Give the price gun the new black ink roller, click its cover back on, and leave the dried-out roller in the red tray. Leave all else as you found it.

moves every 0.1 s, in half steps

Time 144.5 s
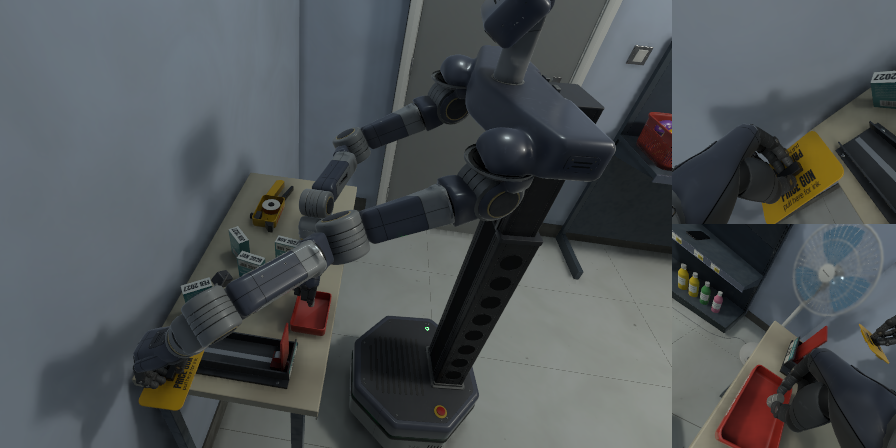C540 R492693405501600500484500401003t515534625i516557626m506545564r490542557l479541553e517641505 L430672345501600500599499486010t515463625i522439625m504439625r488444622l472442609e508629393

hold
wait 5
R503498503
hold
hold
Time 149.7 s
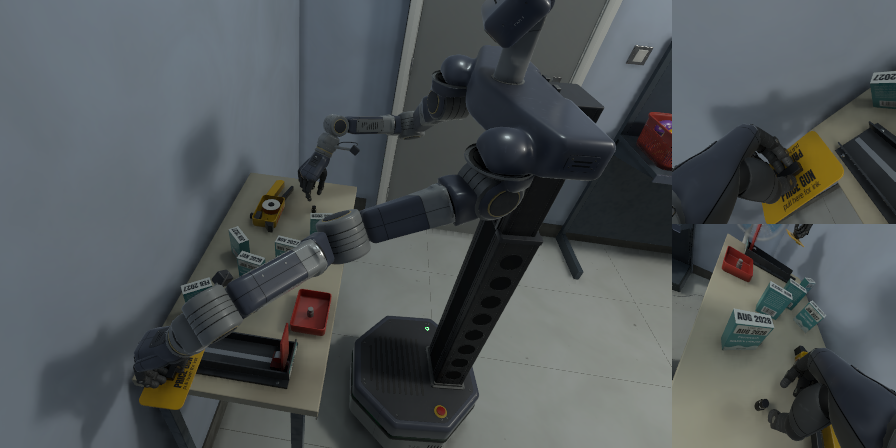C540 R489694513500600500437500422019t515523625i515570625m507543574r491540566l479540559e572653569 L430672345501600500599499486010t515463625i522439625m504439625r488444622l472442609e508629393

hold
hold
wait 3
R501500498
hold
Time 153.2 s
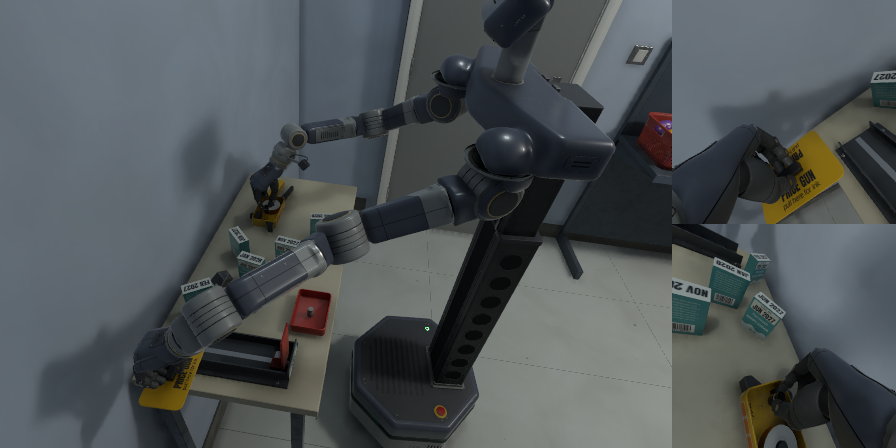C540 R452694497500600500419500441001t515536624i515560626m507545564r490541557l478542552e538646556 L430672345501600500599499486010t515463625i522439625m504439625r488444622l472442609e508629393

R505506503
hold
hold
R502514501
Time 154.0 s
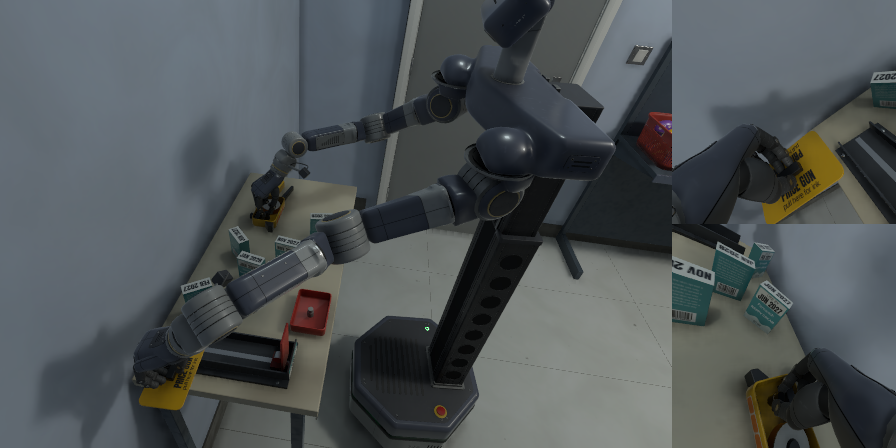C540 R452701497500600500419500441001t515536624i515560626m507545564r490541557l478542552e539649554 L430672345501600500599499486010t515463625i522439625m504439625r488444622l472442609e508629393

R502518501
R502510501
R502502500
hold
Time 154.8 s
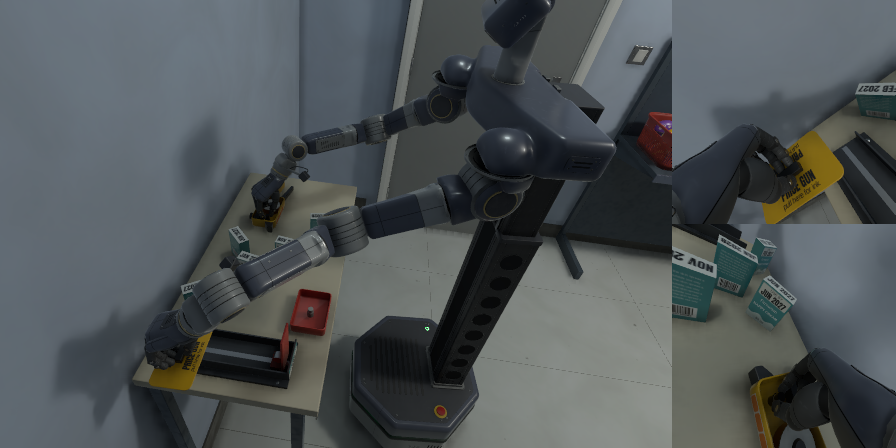C540 R452703497500600500419500441003t515535624i515561626m507545564r490542557l478542552e540650553 L432672357500600500599500486010t515463625i522439625m504439625r488444622l472442609e508633402

Rt500498500i500502500r500499500 L518496615e518532597
Rt500497500i499503500 L518498613e522526591
R502494500t500496500i499504500 L519500611e529526584
R501476498t500488500i500511500m500501503r500500502l500500502 L519500609e533526576
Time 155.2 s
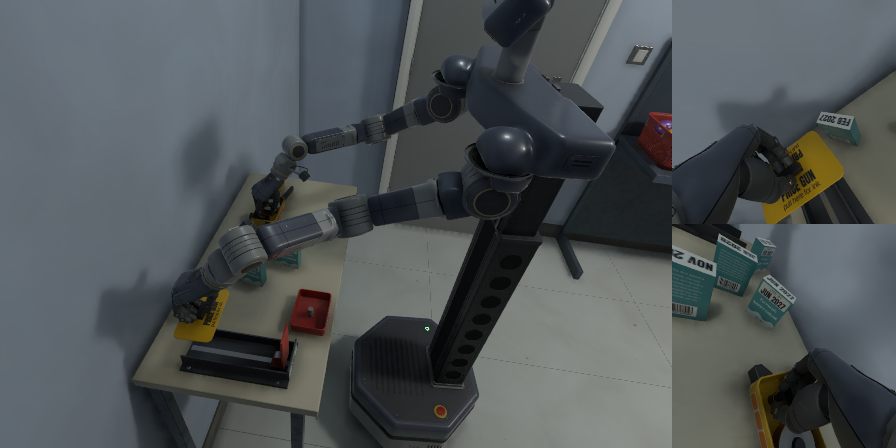C540 R452703498500600500419500441009t515531625i515565626m507545564r490541557l478542552e540650553 L435672382500600500599500486010t515463625i522439625m504439625r488444622l472442609e513640423

R501454498500502500500t500484500i500513500m499500504r500501504l501498505 L517500609e536522571
R502424500500508500500r500499506l500499504e485470516 L517500609e539518567
R502400501500512500500m500500506r500500504e482458519 L517498609e542516562
R501392512500514500500t500498500m500500505l500500502e482456519 L517498609e544514555
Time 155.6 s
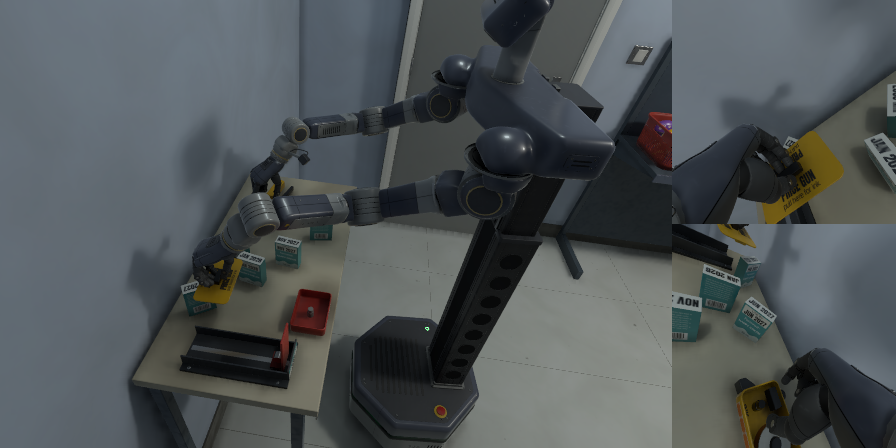C540 R452688498500600500416500445028t515517624i515576626m506544569r490540563l478540556e537645557 L438672403500600500599500486010t515463625i522439625m504439625r488444622l472442609e522645438

R497398528502516500500m500499505r500500502e484458520 L517498609e543512551
R489424556502518500500r500500502e496464524 L517498609e543510547
R482454585500518500500l500500501e509474527 L517500609e544508543
R480478602500516500500r500500501 L517500609e543504539
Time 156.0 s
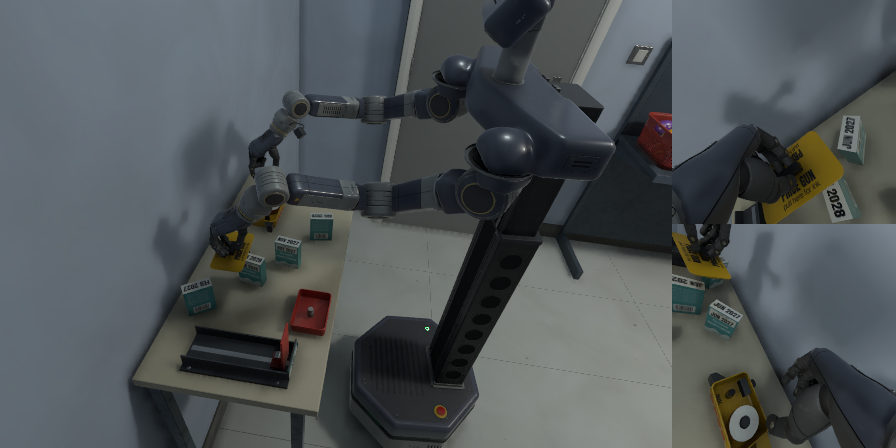C540 R449671513500600500409500458029t515517625i515577626m506543574r490541565l478540558e537637562 L442672430500600500599500486010t515463625i522439625m504439625r488444622l472442609e533648449

R479492608500514500500 L517498609e540500536
R479498608500514500500l501499501 L517498609e537498532
R479498606500514500500 L516498607e534496531
R477498607502514500500 L516498607e529494528
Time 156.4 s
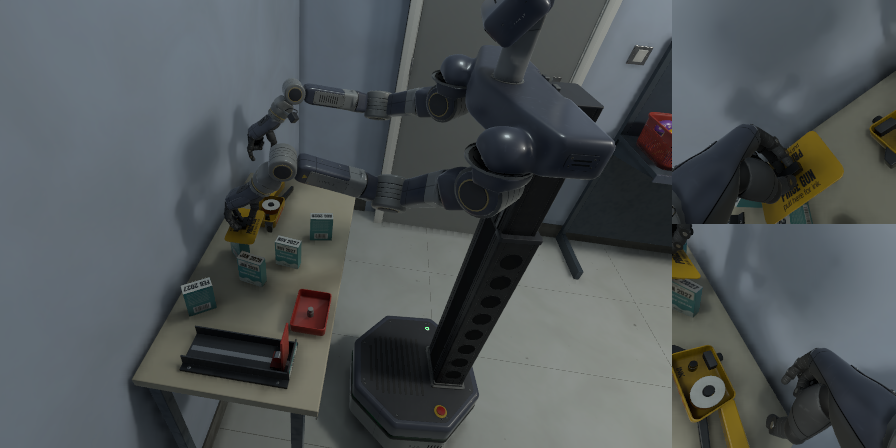C540 R444671537500600500405500468029t515517625i515577626m506543574r490541566l479539559e541635567 L445672455501600500599499486010t515463625i522439625m504439625r488444622l472442609e541648457

R478498604502514501500 L516498607e525490525
R480496595500514502500 L518498607e522486523
R483496582500512500500 L518498607e518484522
R491498548 L516498607500500502500e511480520
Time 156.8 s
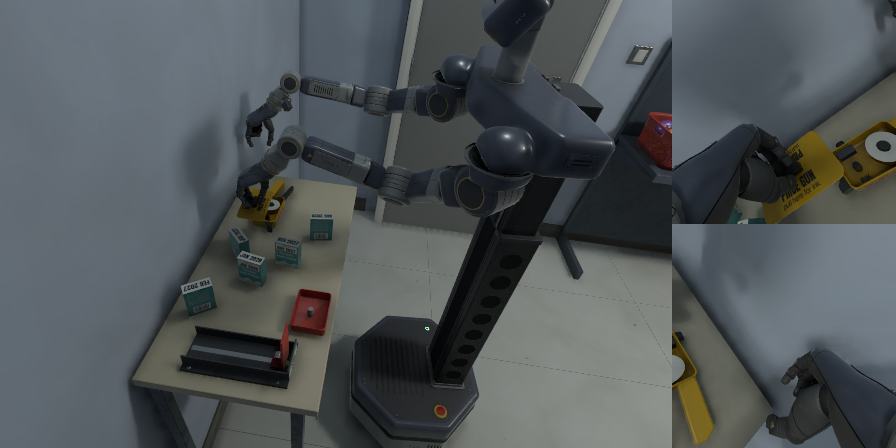C540 R439671557500600500403500477029t515517625i515577626m506543574r490541566l479539559e541632568 L448672479501600500599499486010t515463625i522439625m504439625r488444622l472442609e547645462

L516502605e506480517
L516518599e501482514
L515538585
R503496497 L510560557
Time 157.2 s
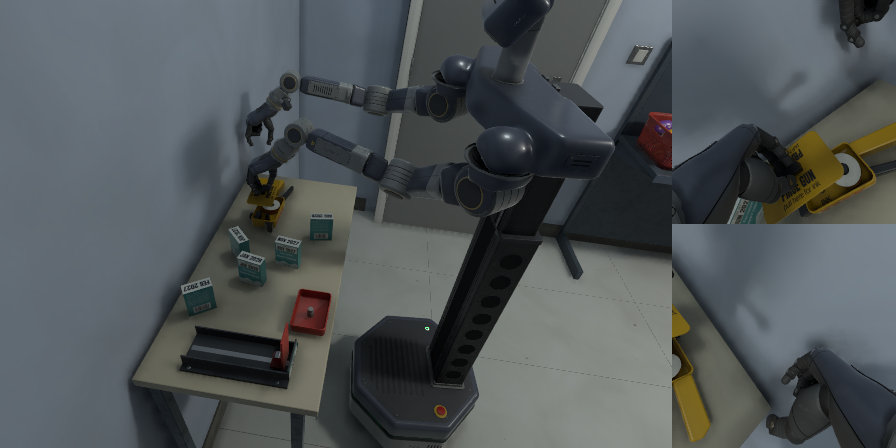C540 R439671557500600500403500477029t515517625i515577626m506543574r490541566l479539559e540631568 L451678500500600500599500486010t515463625i522439625m504439625r488444622l472442609e548642465

L507574529
L504560507
L501534498
L501512496
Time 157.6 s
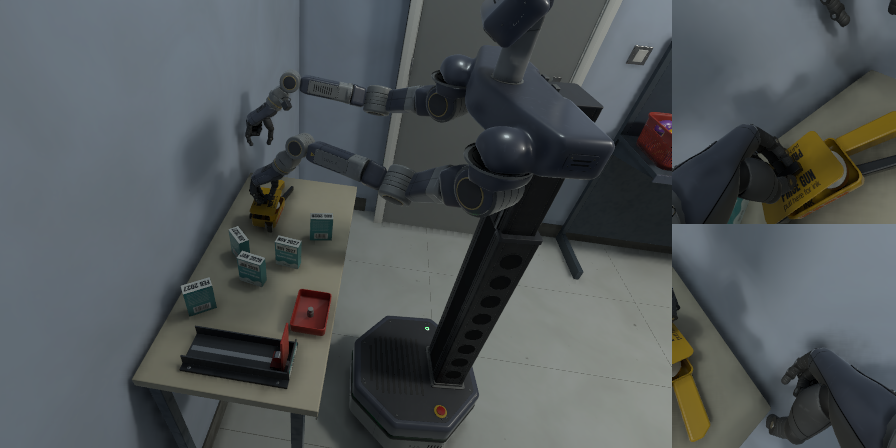C540 R439671557500600500403500477029t515517625i515577626m506543574r490541566l479539559e541631568 L451689502500600500599500486010t515463625i522439625m504439625r488444622l472442609e548645463

L503502497
hold
hold
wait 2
L503498495
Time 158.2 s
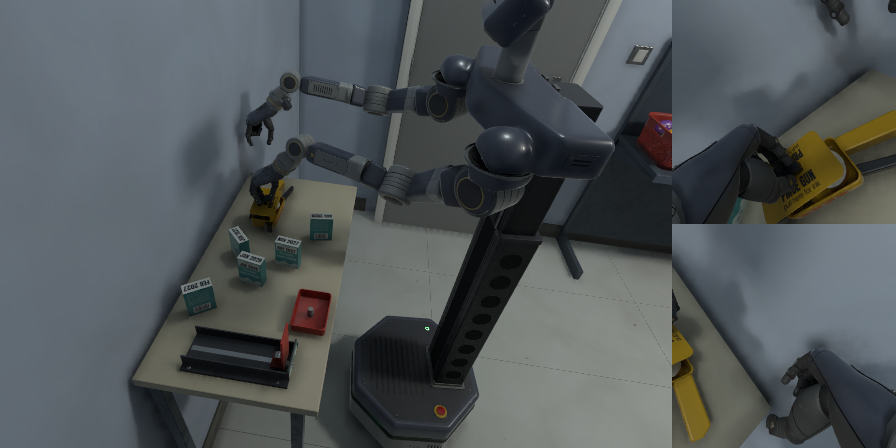C540 R439671557500600500403500477029t515517625i515577626m506543574r490541566l479539559e541631568 L451689502500600500599500486010t515463625i522439625m504439625r488444622l472442609e548645463

R503498495 L502496491
hold
hold
hold
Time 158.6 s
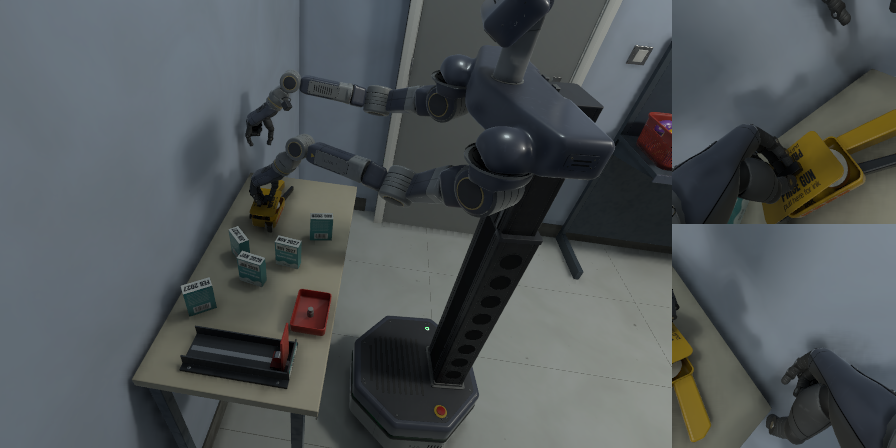C540 R439671557500600500403500477029t515517625i515577626m506543574r490541566l479539559e541631568 L451689502500600500599500486010t515463625i522439625m504439625r488444622l472442609e548646462

L505510513495508497500
L507522529493514496500
R501498498 L506528523495510497500
L502528510498504499500
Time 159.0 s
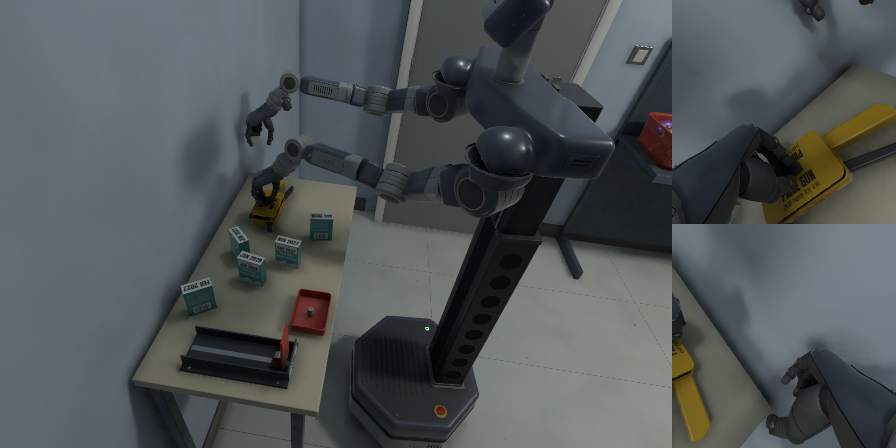C540 R439671557500600500403500477029t515517625i515577626m506543574r490541566l479539559e541631568 L452694506502600496598497479010t515463625i522439625m504439625r488444622l472442609e545644462

L504526501
L504522499
L503520497
L503518497
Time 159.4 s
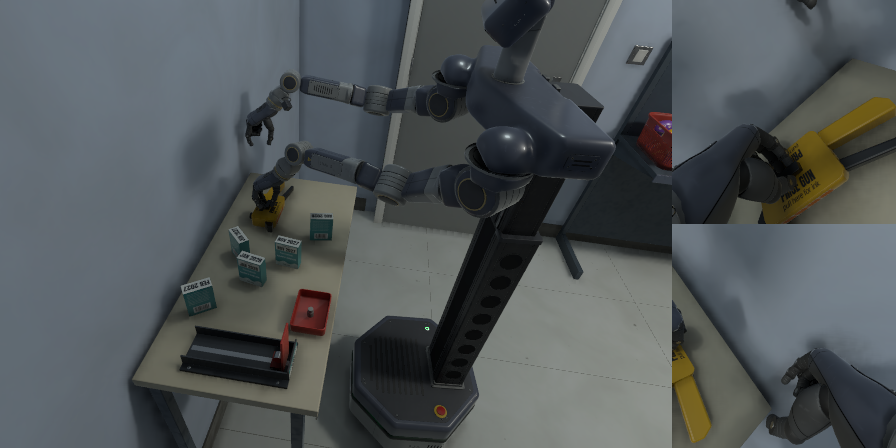C540 R439671557500600500403500476029t515517625i515577626m506543574r490541566l479539559e541631568 L452698507502600496598497479009t515463625i522439625m504439625r488444622l472442609e544644461

L503524497t501489497i499505499m500503499
L503524495
L503524495
hold
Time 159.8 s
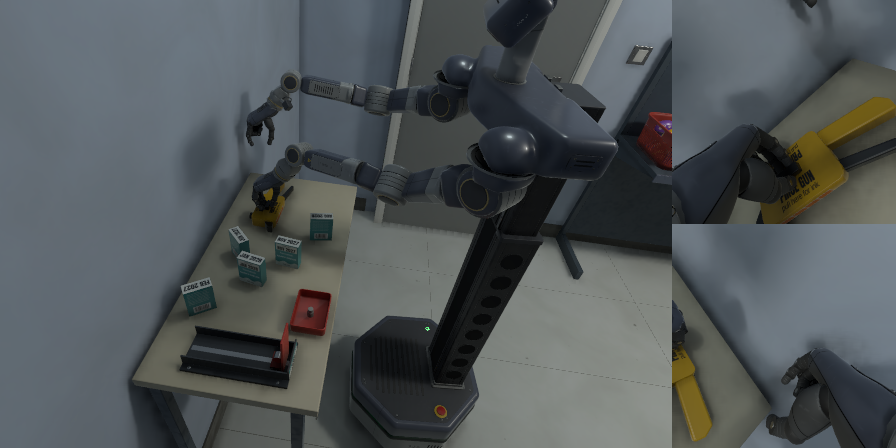C540 R440670557500600500403500476029t515517625i515577626m506543574r490541566l479539559e540631568 L452699507502600497598498479009t515464625i521439625m504440625r488444622l472442609e543644461

hold
L503520495t500494499i500502500m500501500
L503514495t500499500i500499500m500499500
L503510497t500501500i500498500m500498500r500498500l500498500
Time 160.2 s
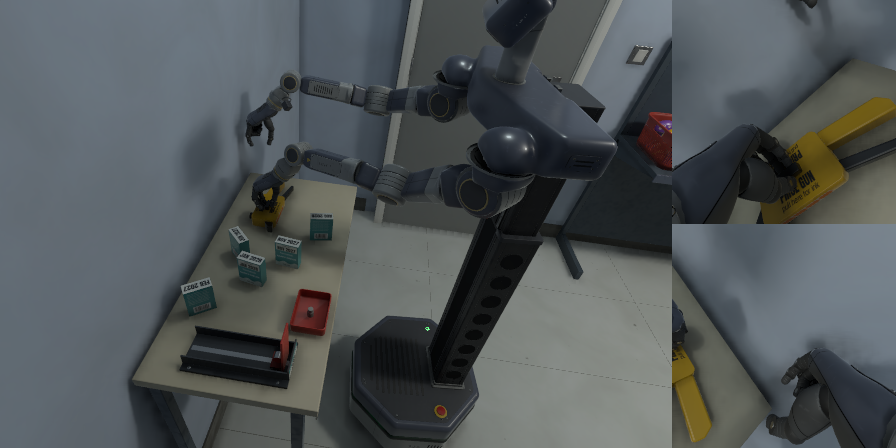C540 R439671557500600500403500476029t515517625i515577626m506543574r490541566l479539559e540631568 L452699507502600496598497479011t515465626i521439625m504439625r488444622l472442609e543644461

L503502497t500503500i500497500m500497500r500497500l500497500
L505490497t500504500i500496500m500496500r500495500l500495500
L503472497t501511499i500491500m500492500r500489500l500491500e507488511
L503442497t500517498i500484500m500485500r500486500l500486500
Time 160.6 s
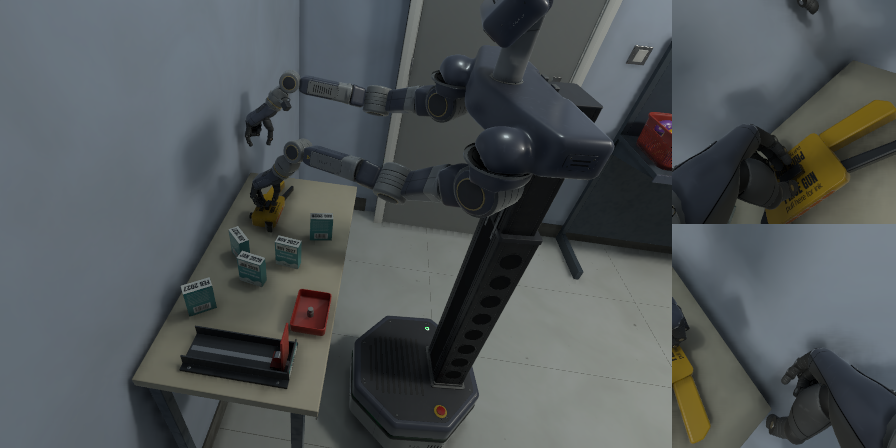C540 R439671557500600500403500477029t515517625i515577626m506543574r490541566l479539559e540631568 L452695507503600496598496479025t515473625i521432625m504432625r487436622l472434609e544643462

L505416497t500521499i500478500m500478500r500483500l500479500
L507400494i500485500m500485500r500486500l500484500
L510396483i500494500m500494500r500487500l501491500
L524414457l500495499
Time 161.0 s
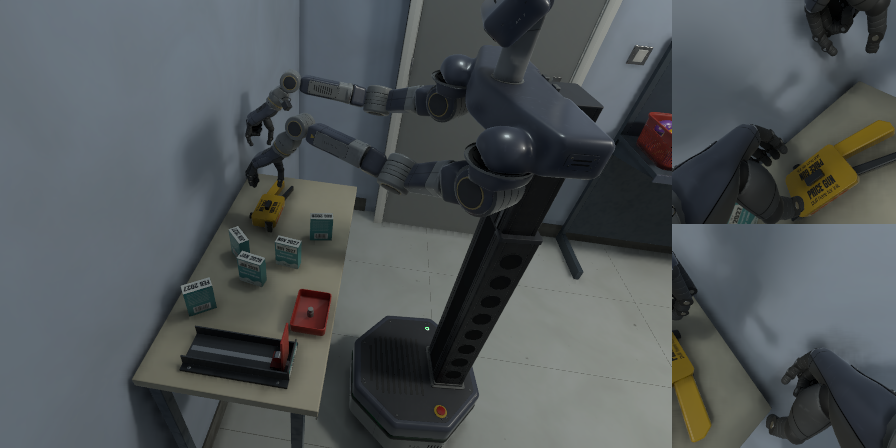C540 R439671557500600500403500477029t515517625i515577626m506543574r490541566l479539559e541631568 L453674504502600496598497479060t515491624i521415625m504415625r487417622l473416610e546639466

L542440430i500501500
L555470412l500498500e549536500
L556490410e548540492
L541500432e533530490
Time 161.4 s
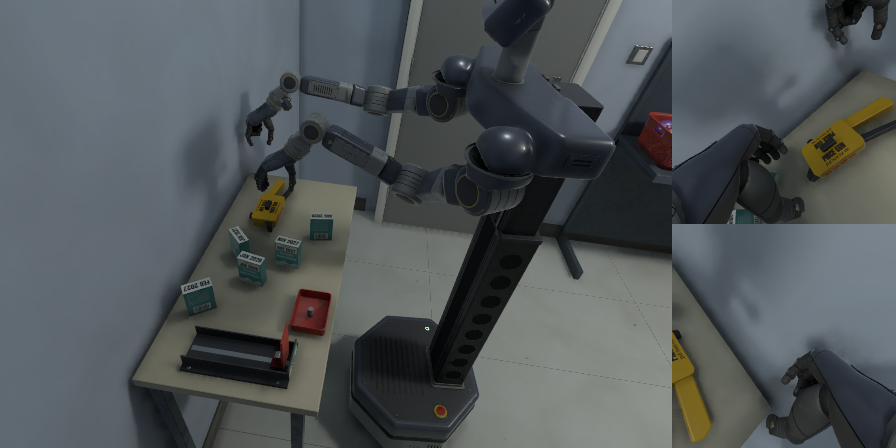C540 R439671557500600500403500476029t515517625i515577626m506543574r490541566l479539559e540631568 L464668487502600496598497479060t515491624i521415625m504416625r487415622l472413609e557646466

L525502459
L511504479
hold
hold
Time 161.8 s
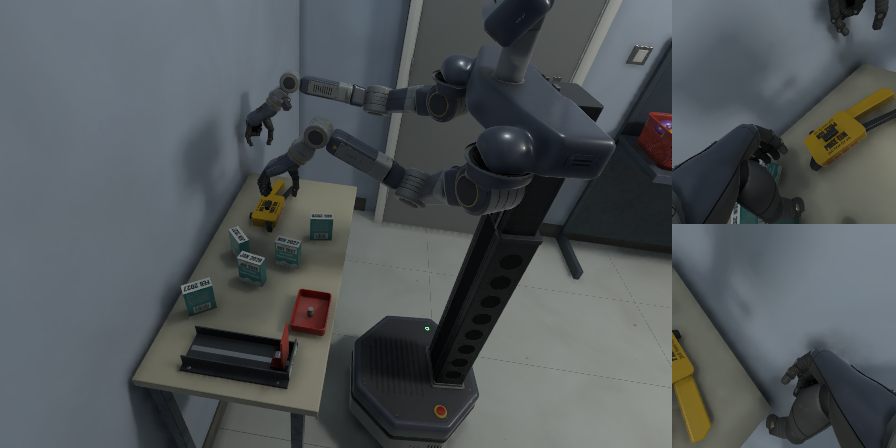C540 R439671557500600500403500476029t515517625i515577626m506543574r490541566l479539559e540631568 L466669484503600496598497479060t515491624i521415625m504416625r487415622l472413609e559648465

hold
hold
hold
hold
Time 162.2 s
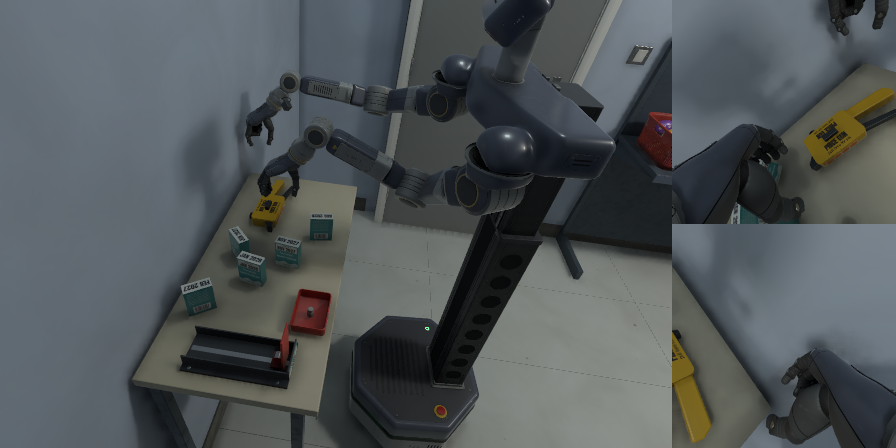C540 R439671557500600500403500477029t515517625i515577626m506543574r490541566l479539559e540631568 L466669483503600496598497479060t515491624i521415625m504416625r487415622l472413609e559648465

hold
hold
hold
hold
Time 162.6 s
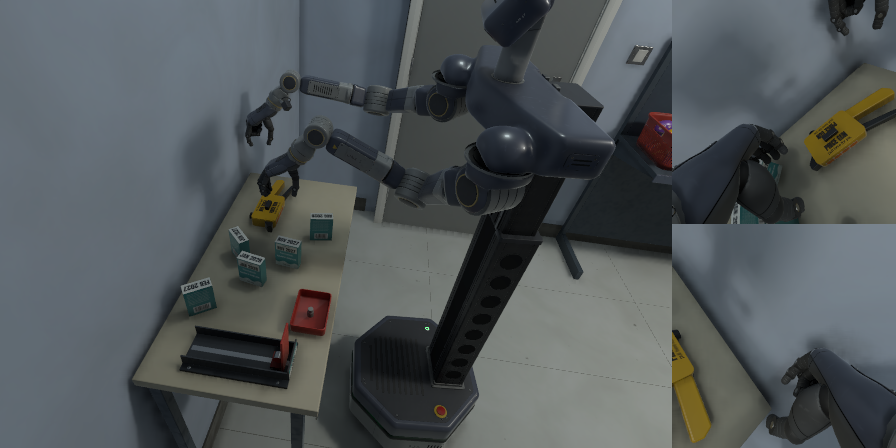C540 R439671557500600500403500477029t515517625i515577626m506543574r490541566l479539559e540631568 L466669484503600496598497479060t515491624i521415625m504416625r487415622l472413609e559648465

done
